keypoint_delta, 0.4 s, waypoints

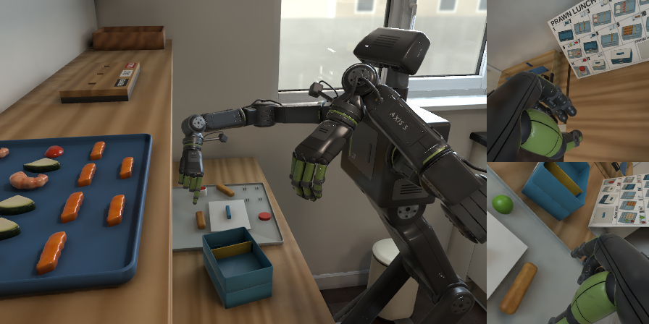R -162 620 1181, -16 99 -3, 19 0 -98, 71, tips 15 -12 123, 15 104 124, 6 44 75, -10 40 66, -21 39 60. L 131 367 716, 1 100 0, 82 -1 58, 18, tips 15 -30 125, 21 -63 125, 5 -63 125, -12 -63 122, -27 -66 109. Base. Camera 740, 0 40 92, 100 0 0

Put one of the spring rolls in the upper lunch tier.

R495540512497500505497499496t500500500i500501500m500500500r500500499l500500500 L500500500t500500500r500500500l500500500 B500500500
